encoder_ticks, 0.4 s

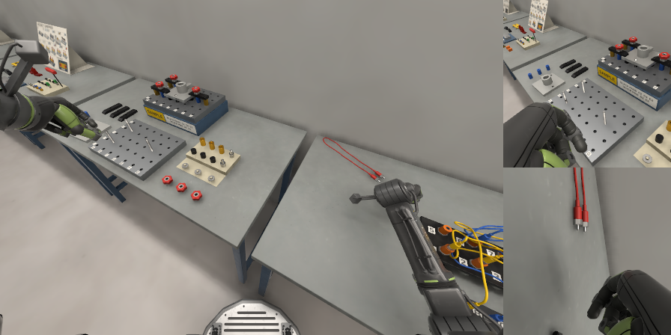R joints 7 33 -2 101 -17 -87 13, 425 -512 51, -28 -60 -75, 91 -42 0, 13, tips 17 27 107, 18 67 107, 6 44 74, -10 40 66, -21 39 59. L joints 37 58 0 122 53 -102 73, 468 361 338, 30 -35 -89, -76 -64 0, 11, tips 17 -28 106, 17 -65 108, 6 -43 74, -10 -40 66, -21 -39 59. Torso joints 453. Base. Head 0 48. Camera 101 0 620, 67 0 -74, 0 -100 0
2129,2420,2022,3196,1857,1060,2192,13,17,27,107,18,67,107,6,44,74,-10,40,66,-21,39,59,2474,2711,2047,3433,2655,884,2879,11,17,-28,106,17,-65,108,6,-43,74,-10,-40,66,-21,-39,59,453,0,0,2048,2048,2595

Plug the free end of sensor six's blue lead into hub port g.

2110,2426,2034,3192,1863,1081,2197,13,17,27,107,18,67,107,6,43,74,-10,40,67,-22,39,60,2474,2711,2046,3433,2655,884,2879,11,18,-28,106,17,-65,107,6,-43,74,-10,-40,66,-21,-39,59,453,0,0,2048,2047,2594
